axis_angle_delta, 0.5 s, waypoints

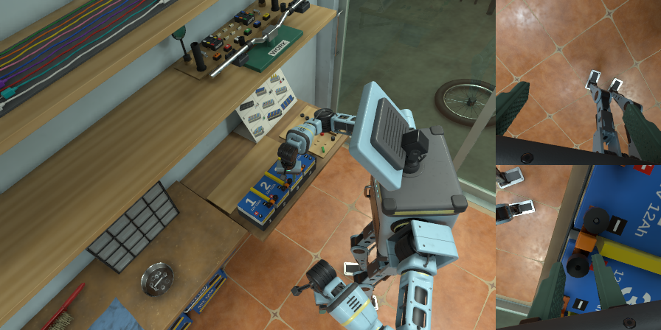R 436 -182 128, 0 1 -100, 100 -3 0, 30. L 312 381 229, 0 0 -100, 15 -99 0, 104. Base. Camera 357 728 1474, 17 -59 -79, -98 -10 -14

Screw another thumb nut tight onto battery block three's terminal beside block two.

right position: 0.0 0.0 0.0; rotation: 0.00 0.00 1.00 48.5
left position: 0.0 0.0 0.0
base: 0.0 0.0 0.0
